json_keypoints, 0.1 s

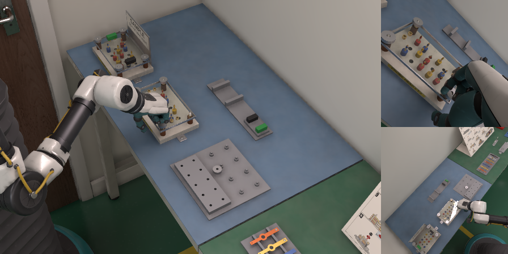R 385 -329 64, 0 1 -100, 96 -27 0, 19, tips 15 23 124, 16 70 126, 6 44 74, -10 40 66, -21 39 60. Base. Camera -387 -980 1145, 56 38 -74, 56 -83 -1
{"arm": {"points": [384.9, -330.2, 184.4, 366.2, -323.8, 64.5, 403.4, -334.4, 64.4], "thumb": [15.1, 23.3, 124.3], "index": [16.1, 70.0, 126.0], "middle": [6.5, 44.0, 74.5], "ring": [-9.8, 40.4, 65.7], "little": [-21.0, 39.4, 59.6]}, "base": [0.0, 0.0, 0.000]}

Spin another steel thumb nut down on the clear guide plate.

{"arm": {"points": [390.5, -337.5, 184.4, 369.5, -331.0, 64.4, 411.1, -342.9, 64.3], "thumb": [15.0, 23.3, 124.3], "index": [13.9, 79.0, 126.4], "middle": [6.4, 44.0, 74.6], "ring": [-9.8, 40.5, 65.6], "little": [-21.0, 39.4, 59.3]}, "base": [-0.2, -0.1, -0.001]}
